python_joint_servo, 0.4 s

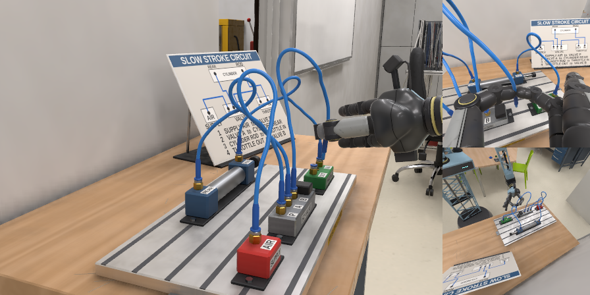R joints -30 60 18 109 70 -86 78, 712 282 156, 84 -49 -25, -52 -85 -8, 0, tips 0 -12 157, 30 106 172, 0 8 160, -30 95 176. Torso joints 647. Base. Camera 783 1074 319, 14 -96 -24, -99 -14 0
arm.servo_j([-0.516, 1.045, 0.320, 1.904, 1.228, -1.507, 1.355])
arm.gripper.move(0.000)
arm.move_thumb(0.000, -0.012, 0.157)
arm.move_index(0.030, 0.106, 0.172)
arm.move_middle(0.000, 0.008, 0.160)
arm.move_ring(-0.030, 0.095, 0.176)
torso.move(0.647)
base.move(0.000, 0.000, 0.000)

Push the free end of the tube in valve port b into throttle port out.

arm.servo_j([-0.373, 0.944, 0.352, 2.003, 1.264, -1.356, 1.341])
arm.move_thumb(0.000, 0.001, 0.148)
arm.move_index(0.030, 0.108, 0.170)
arm.move_middle(0.000, -0.015, 0.144)
